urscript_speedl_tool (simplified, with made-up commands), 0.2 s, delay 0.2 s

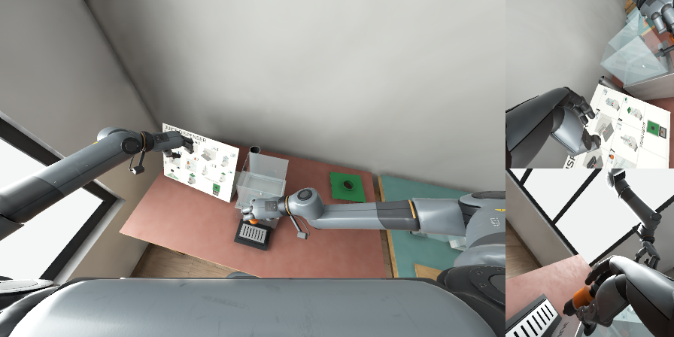R 7 633 224, -31 94 15, -95 -31 -1, 42, tips 16 18 124, 26 76 124, 6 76 125, -13 40 66. L -267 518 438, 7 94 33, -87 22 -45, 30, tips 16 -23 123, 26 -70 125, 6 -70 125, -13 -40 66. Base. Head 0 55. Camera 841, 0 82 57, 100 0 0

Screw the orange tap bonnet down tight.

right: speedl(in_tool([0.005, 0.004, 0.001, 0.01, -0.02, 0.07]), a=5)
right: rq_move(168)
right: set_thumb([0.005, -0.013, 0.000])
right: set_index([-0.002, -0.013, 0.000])
right: set_middle([0.000, 0.007, -0.004])
right: set_ring([0.000, 0.000, 0.000])
left: speedl(in_tool([0.000, 0.000, 0.000, 0.00, 0.00, 0.00]), a=5)
left: rq_move(174)
left: set_thumb([0.000, 0.000, 0.000])
left: set_index([0.000, 0.000, 0.000])
left: set_middle([0.000, 0.000, 0.000])
left: set_ring([0.000, 0.000, 0.000])
set_base([0.000, 0.000, 0.00])
set_head([0.00, 0.00])
